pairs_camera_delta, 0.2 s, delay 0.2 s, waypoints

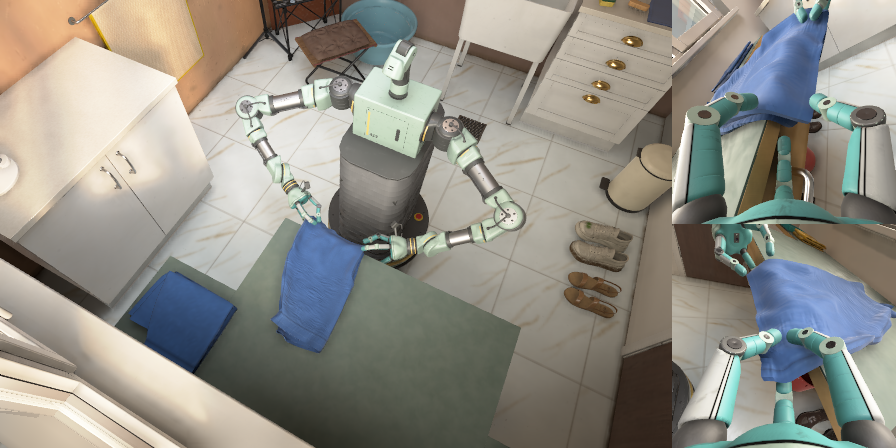R -79 -10 1593, 58 80 -16, -81 56 -17, 9, tips 0 -12 147, 10 6 147, -11 6 147. L 114 97 1545, -98 10 19, 5 -75 66, 67, tips 0 41 146, 36 -20 146, -36 -20 147. Base. Camera 2183, 0 -49 -87

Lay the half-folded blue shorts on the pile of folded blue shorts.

R: position x=-2 y=+1 z=+2 rotation rx=-0.5 ry=-0.5 rz=+0.2 grip=-9 thumb thumb_x=+0 thumb_y=+7 thumb_z=+0 index index_x=-7 index_y=-4 index_z=+0 middle middle_x=+8 middle_y=-4 middle_z=+0 | L: position x=+0 y=+1 z=+0 grip=-1 thumb thumb_x=+0 thumb_y=+0 thumb_z=+0 index index_x=+0 index_y=+0 index_z=+1 middle middle_x=+0 middle_y=-1 middle_z=-1 | base forward=+0 left=+0 turn_left=+0.0
